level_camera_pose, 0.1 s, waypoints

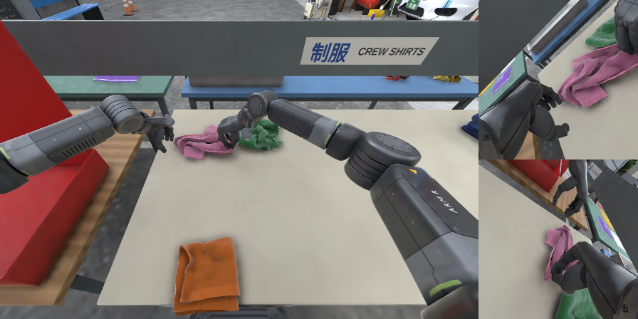R -36 483 492, 0 100 7, -95 -2 30, 0, tips 13 38 124, 22 51 126, 8 51 125, -13 47 122, -28 49 109. L -258 462 481, 0 100 0, -9 0 -100, 43, tips 15 -18 124, 21 -76 125, 4 -76 125, -12 -76 121, -28 -78 109. Base. Head 0 45. Camera 1354, 0 75 66, 100 0 0
R491621373500600507405498530000t500500500i500500500m500500500r500500500l500500500 L436616370500600500491500400043t500500500i500500500m500500500r500500500l500500500 B500500500 E500500

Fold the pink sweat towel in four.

Rt508544474i497475486m497487493 L435616370500600499490499401044t500500501m500499500 E500498
